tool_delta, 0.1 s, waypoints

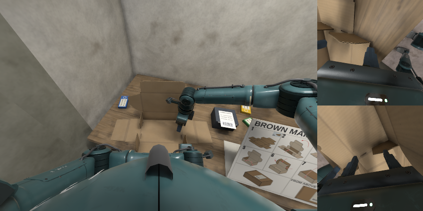R 119 545 362, 0 100 4, 35 -4 93, 74. L 109 590 202, 1 92 38, -3 38 -92, 0. Base. Head 0 48. Camera 631, 0 74 67, 100 0 0

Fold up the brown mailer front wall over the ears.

R500501501501500500500 L500503502495500500501 B500499501 E499500
